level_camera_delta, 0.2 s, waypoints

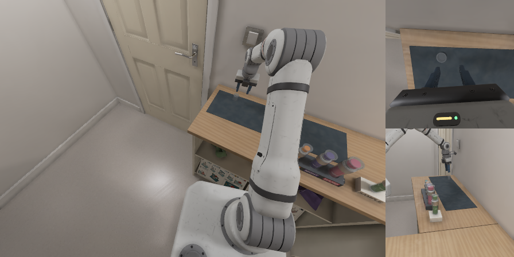R 286 608 677, 5 99 12, 94 0 -35, 48. Base. Camera 1568, 0 83 56, 100 0 0

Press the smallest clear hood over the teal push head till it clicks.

R487517525502496500500 B500500500
